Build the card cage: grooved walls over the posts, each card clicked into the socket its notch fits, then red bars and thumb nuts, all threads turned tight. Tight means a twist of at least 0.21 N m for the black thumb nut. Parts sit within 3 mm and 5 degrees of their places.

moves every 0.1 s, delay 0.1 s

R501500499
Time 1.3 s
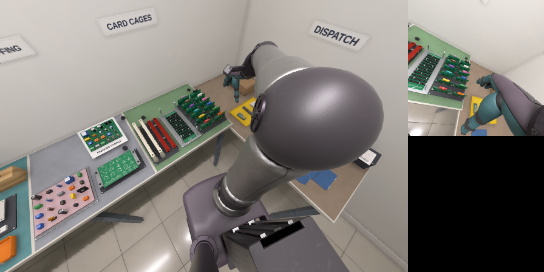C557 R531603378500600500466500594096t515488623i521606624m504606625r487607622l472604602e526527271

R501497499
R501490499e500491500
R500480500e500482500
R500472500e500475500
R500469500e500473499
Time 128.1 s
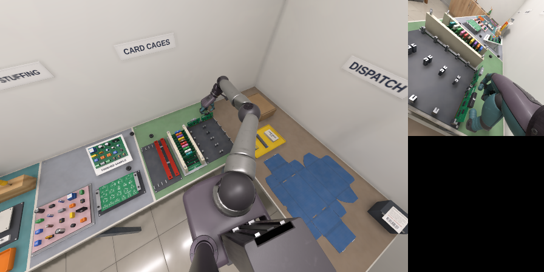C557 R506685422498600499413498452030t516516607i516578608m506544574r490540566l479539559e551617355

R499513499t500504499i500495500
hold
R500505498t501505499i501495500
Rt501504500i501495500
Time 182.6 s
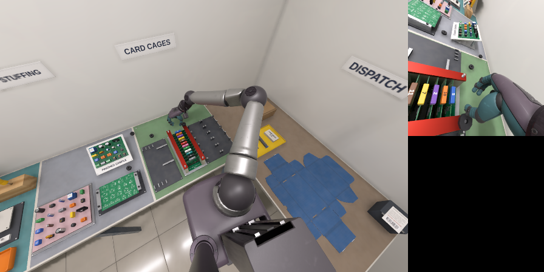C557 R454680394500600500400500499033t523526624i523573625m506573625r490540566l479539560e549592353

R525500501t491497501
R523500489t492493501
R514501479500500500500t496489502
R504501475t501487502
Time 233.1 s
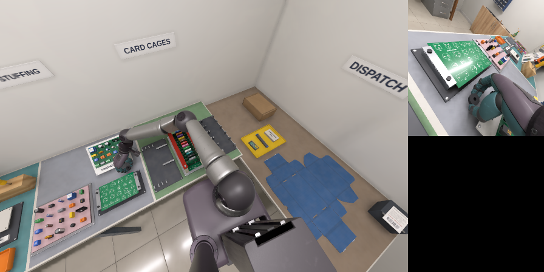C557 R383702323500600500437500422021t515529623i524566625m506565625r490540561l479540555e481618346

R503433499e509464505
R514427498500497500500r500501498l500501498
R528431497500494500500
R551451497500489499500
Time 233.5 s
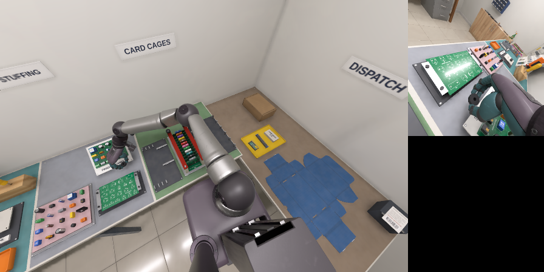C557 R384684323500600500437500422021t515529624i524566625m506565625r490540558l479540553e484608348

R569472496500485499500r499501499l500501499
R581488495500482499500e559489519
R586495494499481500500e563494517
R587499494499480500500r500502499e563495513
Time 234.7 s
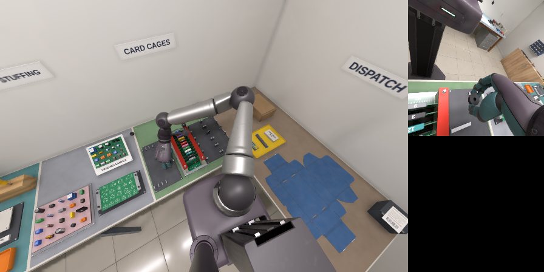C557 R458671320499600500490500400021t515529624i524566625m506565625r490543556l478542551e542594356

R536512497500492499500
R518512498
hold
R502502499500499500500
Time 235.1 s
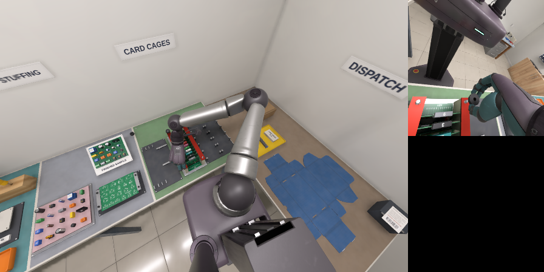C557 R473674319500600500502500400021t515529624i524566625m506565625r490543556l478542551e552595353

hold
hold
hold
R501505500
R501511500
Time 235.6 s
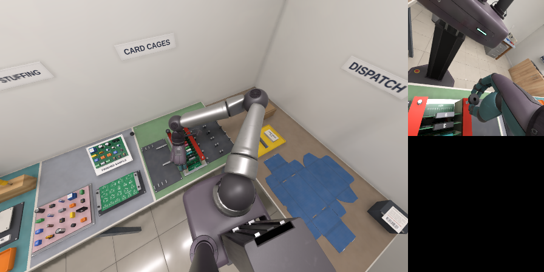C557 R473674319500600500502500400021t515529624i524566625m506565625r490543556l478542551e552595353

R501514500
R501513499
R500508499
hold
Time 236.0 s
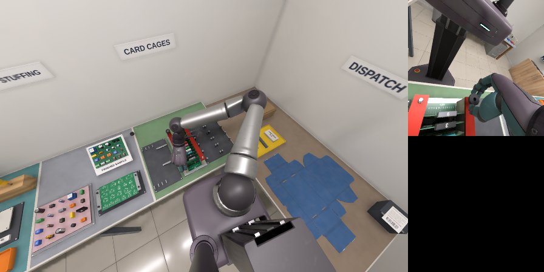C557 R473679319500600500503500400021t515529624i524566625m506565625r490543556l478542551e551597354

hold
hold
hold
R501502499
R501504499500503500500
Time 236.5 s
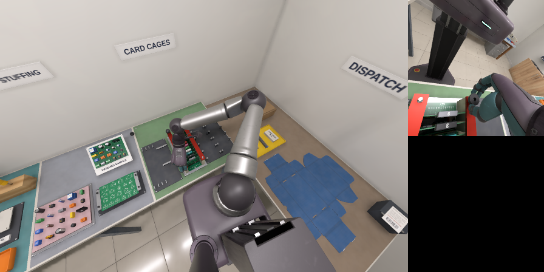C557 R473679319500600500502500400021t515529624i524566625m506565625r490543556l478542551e551598354

R501504499500517500500
R501502500500533500500
R501501500500545500500t503514496e541491482
R501501499500548500500t502511497i499494498m500495498
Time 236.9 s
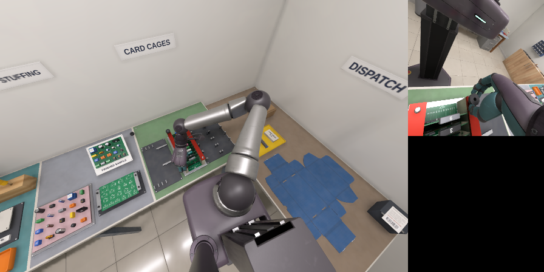C557 R473680319500600500481500402021t514529623i524565625m506565625r490543556l478542551e555597353

R500500497500536500500t501504499i500498499m500498499
R498498495t500499500i500501500m500501500
R497498493t500497500i500504500m500503500
R497498491t501496500i500506500m500506500
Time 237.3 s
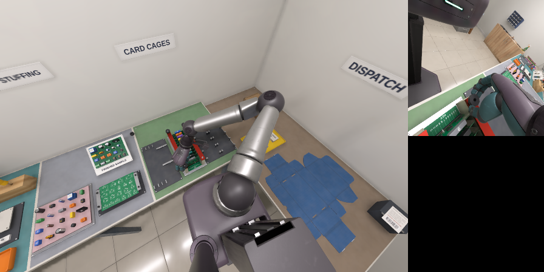C557 R473680318501600500447501415025t514526624i524566625m506565624r490543556l478542551e564593348

R502499486500498501500t501496500i500506500m500507500r500498503l501498502
R506499481500495501500t502497500m500505501r500498506l501497503
R505500476500493500500i500502501m500503501r500499504l500498505
R499500474500492500500t504503500r500500502
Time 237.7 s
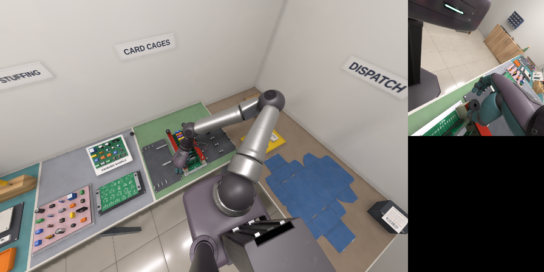C557 R473680314500600500449500414042t513515624i524572625m506572625r490541560l479539554e564592347

R488500478500491500500t503506500r500500502l500500503
R480500486500491500500t501509500
R477500499500491500500t497510500r500500502l501500502
R479500512500491501500t493509499r500500502
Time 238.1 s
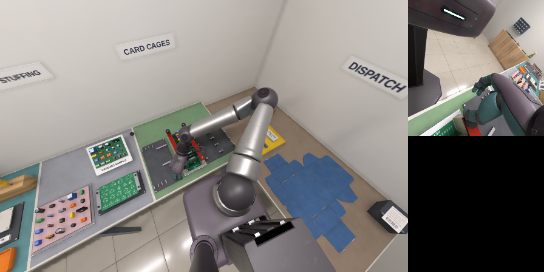C557 R469680308501600500458500409037t525521624i524573626m506573625r490541563l478539558e556592351

R489500521500490501500r500500502l501500502e491515507
R502501525500490501500t489496500r500500502
R515501520500490500500t492492501l500500501
R523501512500491500500t495488502r500499501
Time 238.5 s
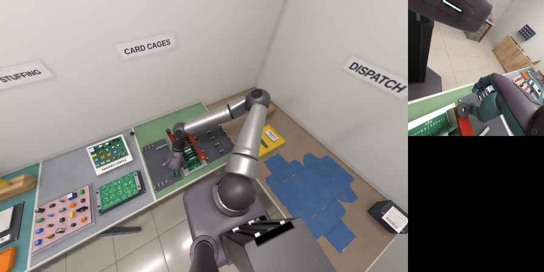C557 R467680314500600500466500406027t513531622i524573626m506573625r490541565l479539559e554595353

R526500500500491500500t500488502r500499501
R525500490500491500500t505490502
R518500481500491500500t508495501
R509500476500491499500t510501501
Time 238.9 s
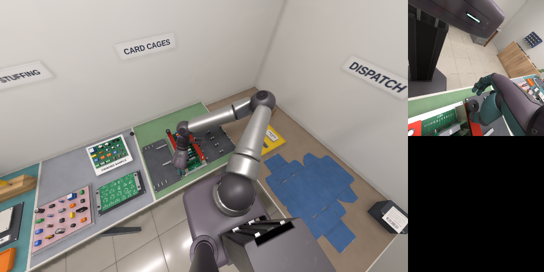C557 R475680314499600500477500403047t508511624i524573626m506573625r490540566l479539560e559595351

R496500476500491499500t509506500
R486500481500491499500t506511500
R479500492499491500500t501515499e470509512
R477500504499491501500t496515499e473513511
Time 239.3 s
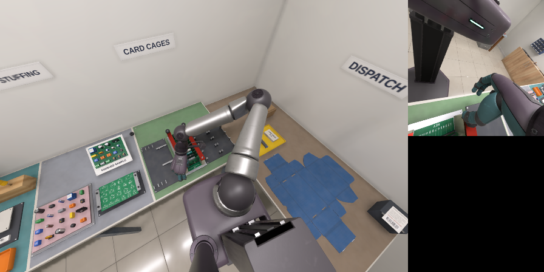C557 R473680308501600501485501401047t526511625i524573626m506573625r490540566l479539560e554595352

R483500515500490501500t491512499
R491501523500490501500t487504500
R505501523500490500500t488494502
R517501519500491500500t487487503
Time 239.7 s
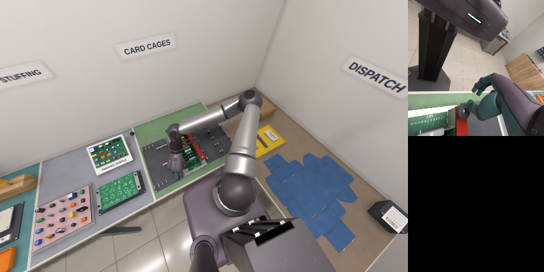C556 R470680313500600500496500400020t517538620i524573626m506573625r490540566l479539560e548598356

R524501510t491480504
R527501501501496500500t498476504
R523501490t503475504
R516501482t513481504
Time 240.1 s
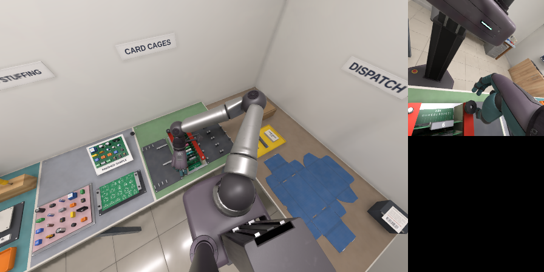C557 R475680315500600500502500400037t495521621i524573626m506573625r490540566l479539560e552598354

R502501476t517495503e494502502
R489501478t520506502
R480501487t519516502
R477501497t514524501
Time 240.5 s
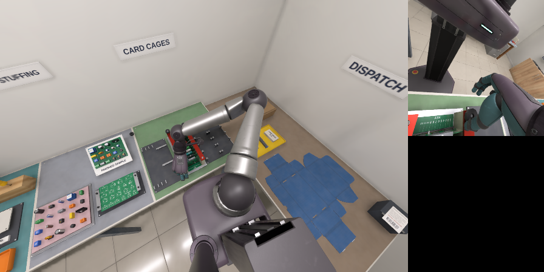C557 R474680309500600502502502400064t514494624i524573626m506573625r490540566l479539560e551596353

R483502507t506530499
R492502515t501534498
R504501516t499535497
R515501513t498532496
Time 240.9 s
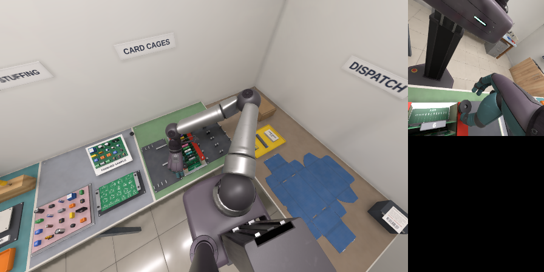C557 R470680314500600501502501400046t524512624i524573626m506573625r490540566l479539560e546597355

R522501504t497527496
R525501493t497523496e524502494
R523500481t499521496
R516500471
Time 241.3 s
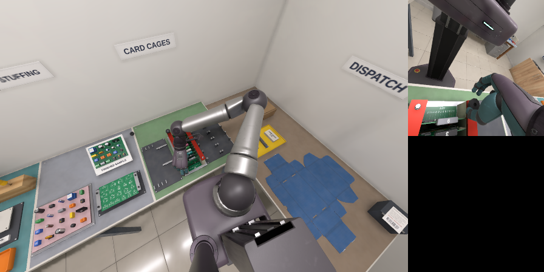C557 R477681314500600501502501400034t519524623i524573626m506573625r490540566l479539560e553597353

R499501468t497516497
R483501473t497497501
R472500489t498485504
R470500505t499483504
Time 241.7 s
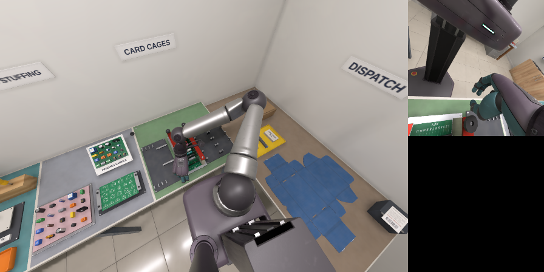C557 R475681307500600500503500400022t516536621i524573626m506573625r490540566l479539560e551597354

R481500520t499488502
R495500526
R509500525t500496500e517504497
R517500520t502494501
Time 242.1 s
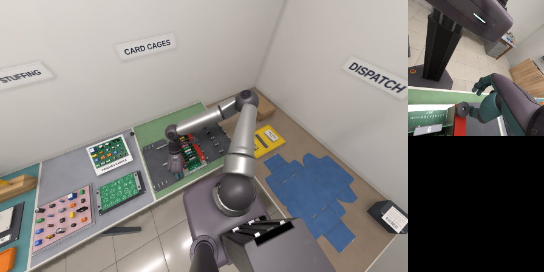C557 R470681313500600500503500400034t513524624i524573626m506573625r490540566l479539560e546599356

R516500512t503494501
R512499505t506495501
R507499501t507499500
Rt506501500
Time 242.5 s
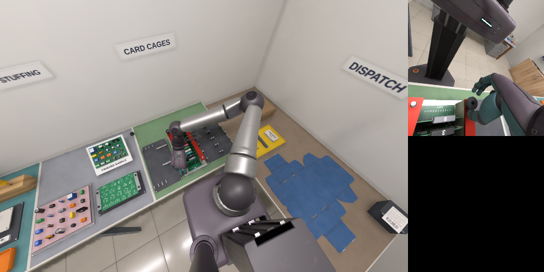C557 R473681316500600500503500400042t514516625i524573626m506573625r490540566l479539560e550599355

Rt504503500
Rt502503500
R505499497t501503500
R512499493t500504500
R517499486t499504499
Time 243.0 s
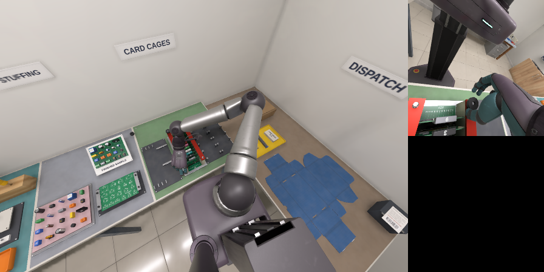C557 R474681316500600500503500400041t517517625i524573626m506573625r490540566l479539560e552598354

R517499478t499506499
R508499471
R492500469t499508499
R477500479t498507499
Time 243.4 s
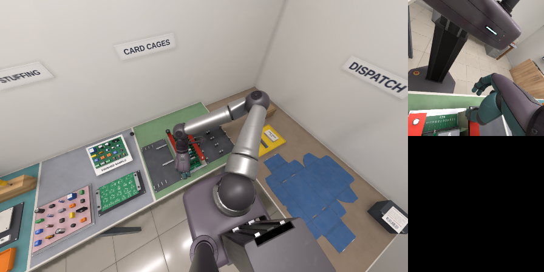C557 R478681311500600500502500400041t517517625i524573626m506573625r490540566l479539560e554597353

R469500497t499502500e469508510
R474500514t499498501
R487500525
R503500526
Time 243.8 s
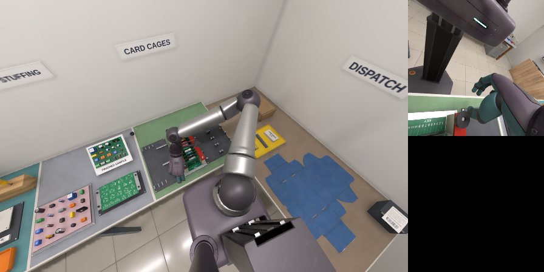C557 R470681308501600500503500400035t515523624i524573626m506573625r490540566l479539560e545598356

R514500523t500494501
R522500514t502493501
R526500503t505494500
R525500490t507498500
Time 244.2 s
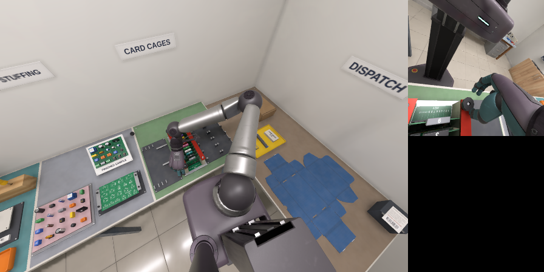C557 R473681315500600500503500400040t509518625i524573626m506573625r490540566l479539560e551598354

R522499479t508502500e517498494
R510499471t507506500
R493499469t504509499
R478500479t500509499
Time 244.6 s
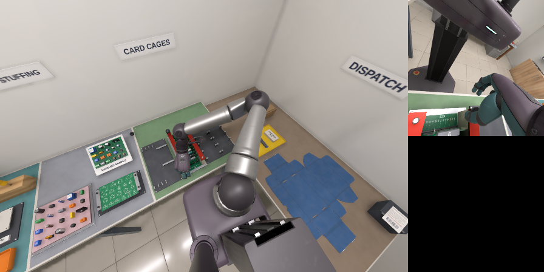C557 R478681311500600500502500400045t518513625i524573626m506573625r490540566l479539560e554597353

R469500496t497504500
R474500513t496501500
R487500525
R503500527t497496501
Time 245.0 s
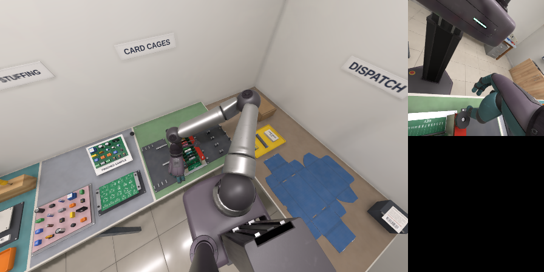C557 R469681309501600500502500400034t516524624i524573626m506573625r490540566l479539560e545598356

R515500523t499495501
R521500515t501494501e524501494
R523500505t504494501
R523499497t506498500
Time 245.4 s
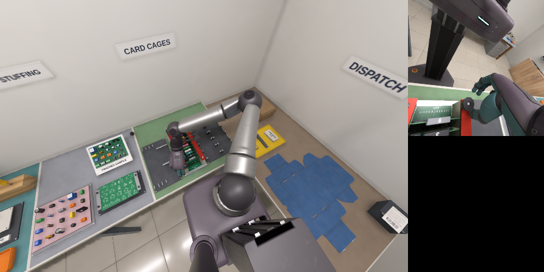C557 R472681315500600500503500400038t509520624i524573626m506573625r490540566l479539560e549598355

R521499492t507501500
R515499499t506504500
R505500512t504505500
R488500518t500503500
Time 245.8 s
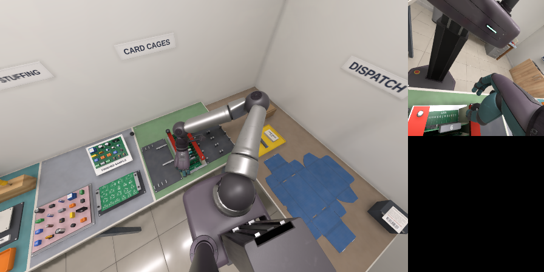C557 R478681315500600500503500400041t516517625i524573626m506573625r490540566l479539560e554598353

R468500510t498502500
R464499495
R477499483e478505508
R499499483e498502501
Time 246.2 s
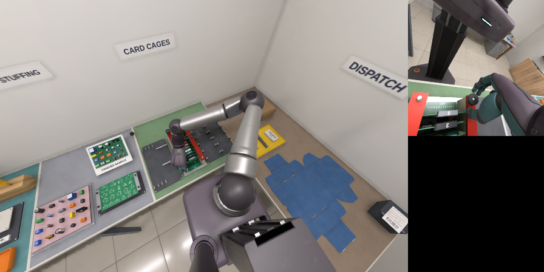C557 R471681318500600500502500400038t516520625i524573626m506573625r490540566l479539560e548599355

R517500492
R527500499
R531500497
R526499501t506503500
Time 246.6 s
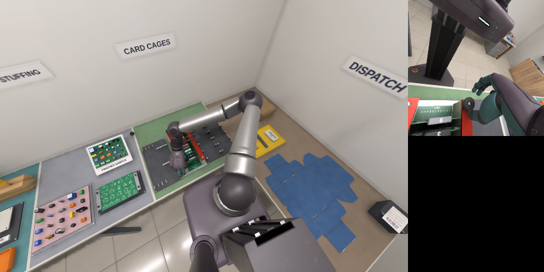C557 R472680315500600501502501400041t510517625i524573626m506573625r490540566l479539560e550598355

R513499511t507507500
R491499516t505508499
R469500510t501502500
R464500495t499500500e466508512
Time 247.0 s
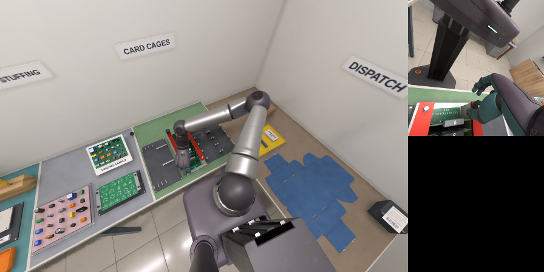C557 R477680318500600500502500400037t516521625i524573626m506573625r490540566l479539560e554597353

R478500483
R499500483t499499500
R517499492
R527499499
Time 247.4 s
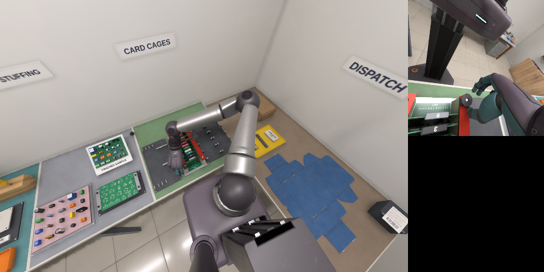C557 R470681315500600500503500400038t514520625i524573626m506573625r490540566l479539560e547599355

R531499497
R526500501t505504500
R513500511t507507500
R498500517t506509499
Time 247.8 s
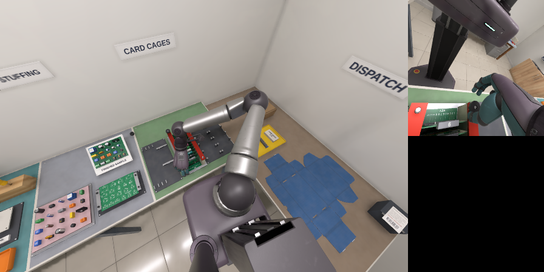C557 R477680315500600500503500400041t514517625i524573626m506573625r490540566l479539560e555597353

R486500512t501502500
R484500503t499500500
hold
Rt499499500
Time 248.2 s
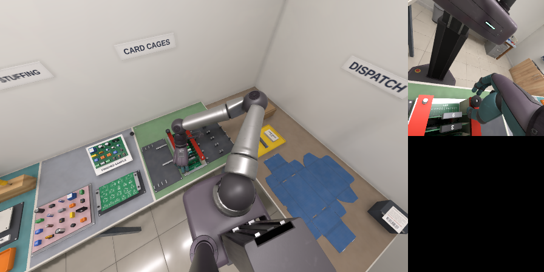C557 R475681319500600500503500400037t516521624i524573626m506573625r490540566l479539560e552598354

R499499499
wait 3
R501500499
Rt500505500i500494500m500495500
R501501499
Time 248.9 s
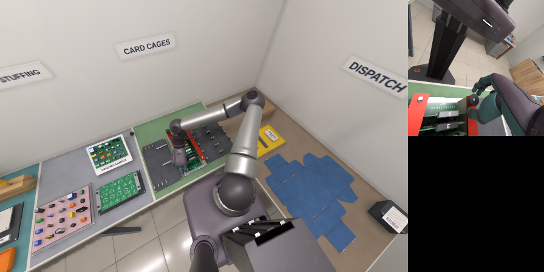C557 R473681319500600500503500400038t515520624i524573626m506573625r490540566l479539560e550598354

Rt500505500i500493500m500495500
Rt500504500i500493500m500495500
Rt500504500i500493500m500495500
Rt500504500i499499499m500497500
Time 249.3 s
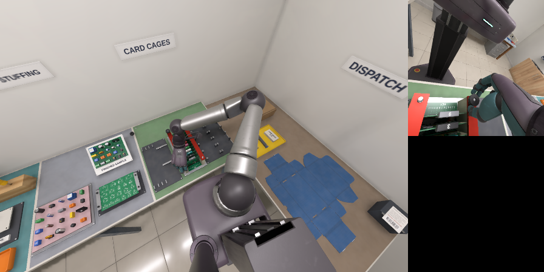C557 R473681319500600500503500400026t515526624i524566626m506567625r490540566l479539560e550598355

Rt500507498i499494498m500497498
Rt501520494i498488496m499491496r500500498l500501498
Rt503531488i497481494m499485493r500500497l501500497
R500499499t502524491i497485495m499488495r500500497l501500497
R500499499500503500500t502524491i497485495m500488495r500500497l501501497e504504500
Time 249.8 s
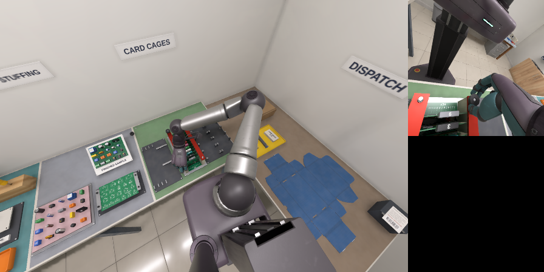C557 R473681319500600500503500400020t515529624i524564626m506565625r490540563l479539557e550598355

R500499499500514500500r500500497l501500497
R500499499500527501500t503526491i497483495m500487495r500500497l500500498
R500499499500538501500t504529489i497482494m500485494r500500497l500500498
R500499499500543501500t505532486i497480492m499484493r500501497l500500498
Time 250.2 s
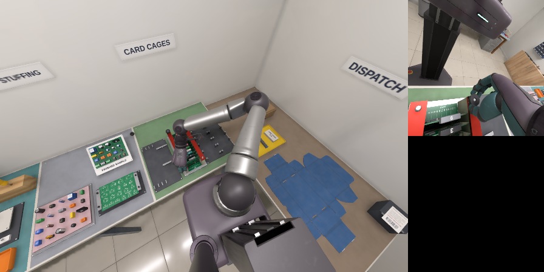C557 R473681319500600500485500401020t514529624i524564626m506565625r490540560l479539554e554599353

R500499499500544500500t505534485m499483493l500501498
R500499499500542500500t506534485r500501498e530481479
R499499499500530500500t508534485l500501499
R499499500500517501500
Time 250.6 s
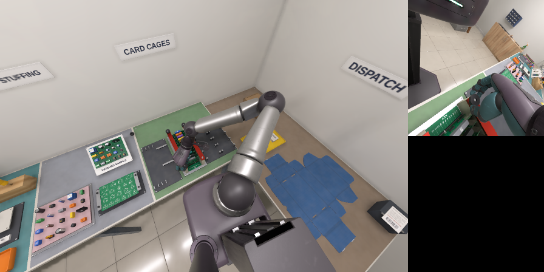C557 R473681319501600500441500419018t511529624i526561625m505564625r490541557l479540552e565593347

Rt511534485m500483492r499501499l500501499
hold
hold
Rt512534485i494482493r500502499
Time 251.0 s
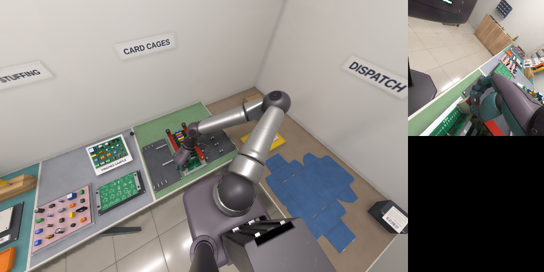C557 R473681319500600500434500425018t511529624i526561625m506564625r490542556l478541551e568591345

R499499500501508500500
R499499500501521500500
R499499500501533500500t512535485i496479492
R500499500500540500500
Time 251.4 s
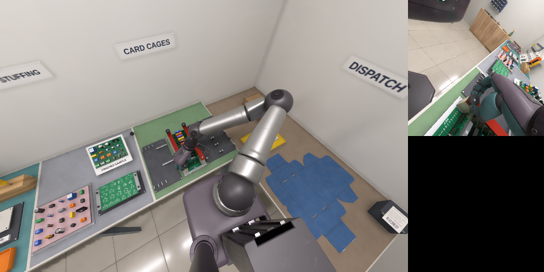C557 R473681319500600500425500434020t512529624i524563626m506564625r490543556l478542551e569589344

R500499500500536500500
R500499500500524500500
R500499500t515535484
hold
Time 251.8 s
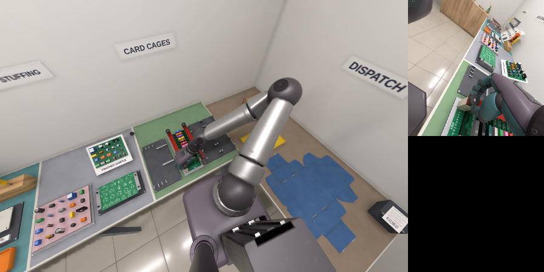C557 R473681319501600500407500464018t509529624i525562626m506564625r490543556l478542551e565574339

Rt517535484
hold
R500499500501502500500t518535484
R500499500501510500500
R500500499500519500500t519536483i495480491
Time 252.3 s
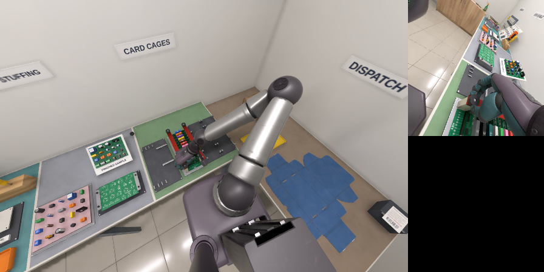C557 R473681319500600500406500466019t509529624i525562626m506564625r490543556l478542551e564572338

R500500499500527500500
R500499499500529500500
R500499500501522500500t520536483i496480492
hold
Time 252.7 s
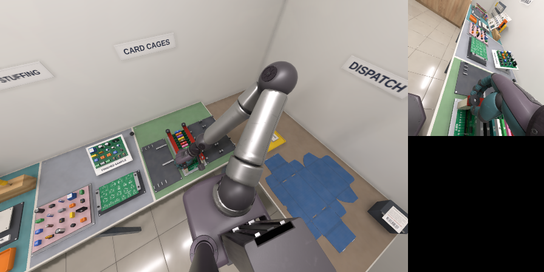C557 R473681318500600499400500493019t509529624i524561625m506564625r490543556l478542551e544553332

R501499501501506500500
hold
R501499500
hold
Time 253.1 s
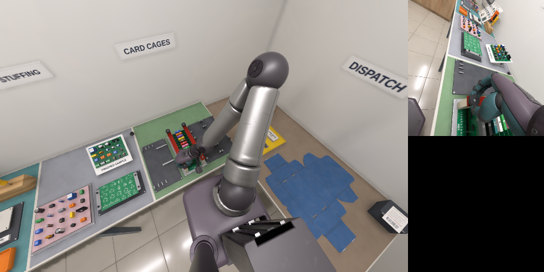C557 R473681319500600500400500499019t509529624i524562625m506563625r490543556l478542551e541551331

R501499499500506500500
R501499499500514500500
R501499500500517500500t512519495i498489497m499492497
Rt501500500i500500501m500499500
